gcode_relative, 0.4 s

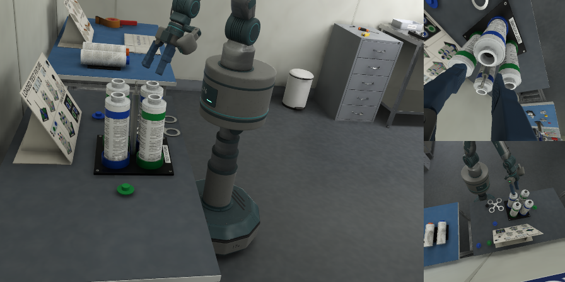R 530 250 1092, 42 20 -88, -43 91 0, 54. Base. Camera 1080 1515 1584, -48 -74 -48, -87 47 15

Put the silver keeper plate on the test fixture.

G91 G1 X-48.1 Y-21.7 Z-21.2 A0.1 B0.3 C-0.5 S53.6
